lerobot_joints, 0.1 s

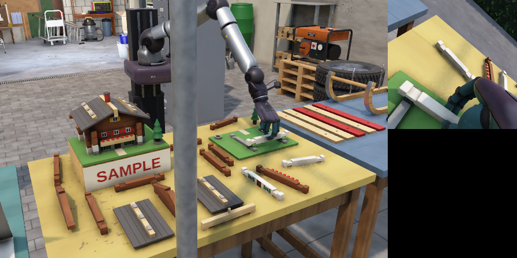R joints -46 64 -26 77 24 15 13, 622 292 58, -10 0 -99, 99 8 -10, 13, tips 15 32 124, 23 60 125, 6 60 125, -10 42 56, -22 42 51. Torso joints 791. Base. Camera 1680 -484 616, -85 36 -38, 40 92 0
{"j1.pos": -45.7, "j2.pos": 64.1, "j3.pos": -26.0, "j4.pos": 77.2, "j5.pos": 24.3, "j6.pos": 15.3, "j7.pos": 13.0, "grip.pos": 13, "thumb_x.pos": 15.5, "thumb_y.pos": 32.0, "thumb_z.pos": 124.0, "index_x.pos": 23.2, "index_y.pos": 60.1, "index_z.pos": 125.1, "middle_x.pos": 6.0, "middle_y.pos": 59.9, "middle_z.pos": 125.3, "ring_x.pos": -10.4, "ring_y.pos": 42.2, "ring_z.pos": 55.8, "little_x.pos": -22.1, "little_y.pos": 41.8, "little_z.pos": 50.5, "t1.pos": 791.0, "forward.pos": 0.0, "left.pos": 0.0, "turn_left.pos": 0.0}

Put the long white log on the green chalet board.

{"j1.pos": -45.5, "j2.pos": 64.2, "j3.pos": -25.7, "j4.pos": 77.1, "j5.pos": 24.3, "j6.pos": 15.0, "j7.pos": 12.7, "grip.pos": 0, "thumb_x.pos": 17.3, "thumb_y.pos": 53.4, "thumb_z.pos": 116.3, "index_x.pos": 21.6, "index_y.pos": 49.2, "index_z.pos": 121.1, "middle_x.pos": 5.4, "middle_y.pos": 48.3, "middle_z.pos": 120.2, "ring_x.pos": -10.6, "ring_y.pos": 42.5, "ring_z.pos": 55.6, "little_x.pos": -21.4, "little_y.pos": 41.0, "little_z.pos": 51.1, "t1.pos": 791.0, "forward.pos": 0.0, "left.pos": 0.0, "turn_left.pos": 0.0}
